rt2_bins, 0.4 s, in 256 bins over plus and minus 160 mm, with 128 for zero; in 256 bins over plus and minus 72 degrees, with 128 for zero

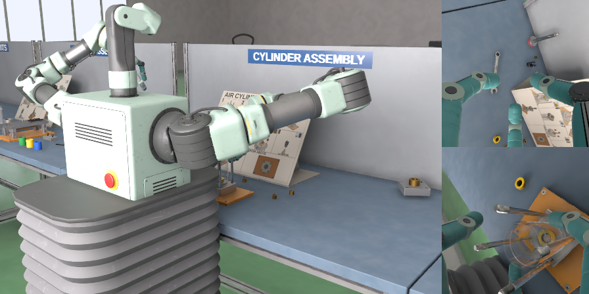R 385 45 127, -1 73 -68, 0 -68 -73, 86, tips 0 -51 147, 45 26 147, -45 25 147. L 444 480 309, 66 11 -75, 73 13 67, 42, tips 0 29 147, 26 -15 147, -25 -14 147. Base. Camera -643 -917 504, 71 66 -24, 67 -74 -2

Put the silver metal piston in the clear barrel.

0 128 128 165 128 128 128 100 128 128 128 128 128 128 128 128 128 128 128 128 128 128 128 180 128 128 128 128 128 128 128 128 128 128 128 128
